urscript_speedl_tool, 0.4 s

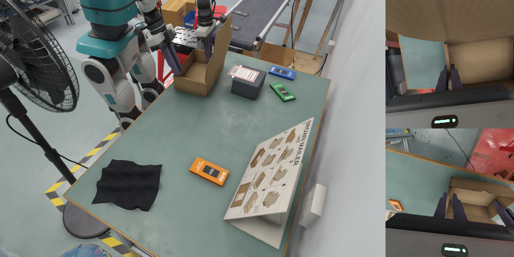R -61 571 814, 39 90 -20, 39 3 92, 18. L 79 631 995, 13 99 -5, -39 0 -92, 9. Base. Camera 1390, 0 75 66, 100 0 0

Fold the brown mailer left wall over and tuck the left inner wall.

speedl(in_tool([-0.003, 0.001, 0.014, 0.05, 0.00, -0.03]), a=5) # right
rq_move(255) # right
speedl(in_tool([0.000, 0.000, 0.000, 0.00, 0.00, 0.00]), a=5) # left
rq_move(255) # left
set_base([0.000, 0.000, 0.000])
